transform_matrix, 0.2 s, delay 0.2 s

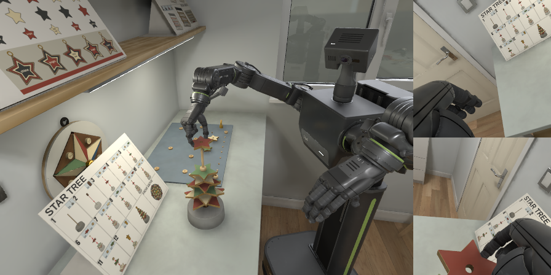R 577 83 317, -16 26 -95, 85 53 0, 24, tips 13 14 104, 13 64 105, 5 38 53, -8 36 47, -18 35 43. L 363 438 345, 0 0 -100, -100 0 0, 81, tips 13 10 103, 18 -89 104, 3 -90 105, -11 -90 102, -24 -88 86. Base. Camera 635 746 704, -11 -86 -49, -99 15 -5
right matrix: -0.506 0.846 -0.165 0.577 0.805 0.532 0.260 0.083 0.308 -0.001 -0.951 0.317; gripper: 0.024; thumb: 0.013 0.014 0.104; index: 0.013 0.064 0.105; middle: 0.005 0.038 0.053; ring: -0.008 0.036 0.047; little: -0.018 0.035 0.043
left matrix: 0.000 -1.000 -0.001 0.363 -1.000 0.000 -0.002 0.438 0.002 0.001 -1.000 0.345; gripper: 0.081; thumb: 0.013 0.010 0.103; index: 0.018 -0.089 0.104; middle: 0.003 -0.090 0.105; ring: -0.011 -0.090 0.102; little: -0.024 -0.088 0.086
base: 0.000 0.000 0.000

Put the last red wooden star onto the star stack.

right matrix: -0.505 0.848 -0.164 0.576 0.807 0.531 0.260 0.083 0.307 -0.002 -0.952 0.307; gripper: 0.010; thumb: 0.014 0.029 0.102; index: 0.014 0.049 0.102; little: -0.018 0.034 0.043
left matrix: 0.000 -1.000 -0.002 0.363 -1.000 0.000 -0.002 0.438 0.002 0.002 -1.000 0.345
